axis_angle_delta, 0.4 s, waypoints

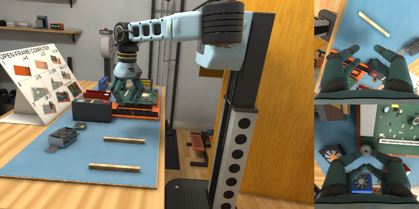R 513 -139 53, 9 1 -100, -8 100 0, 14, tips 17 -16 130, 19 14 131, -19 4 127, -19 -5 126. L 404 320 141, 0 0 -100, 84 54 0, 30, tips 19 23 131, 19 -23 131, -19 -23 131, -19 23 131. Base. Camera 289 1030 396, 1 -94 -35, -100 -4 6

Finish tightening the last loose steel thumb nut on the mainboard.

right position: -0.4 -0.6 0.0; rotation: 0.00 0.00 -1.00 16.5; gripper: 0.0; thumb: 0.2 3.1 -1.8; index: 0.0 -4.4 -3.6; middle: 0.0 -3.2 -2.7; ring: 0.0 3.2 -2.6
left position: -0.2 -0.1 0.1; rotation: 0.09 -1.00 -0.01 0.1; gripper: 3.1; thumb: 0.0 0.1 0.0; index: 0.0 -0.1 0.0; middle: 0.0 0.0 0.0; ring: 0.0 0.0 0.0
base: 0.0 0.0 0.0
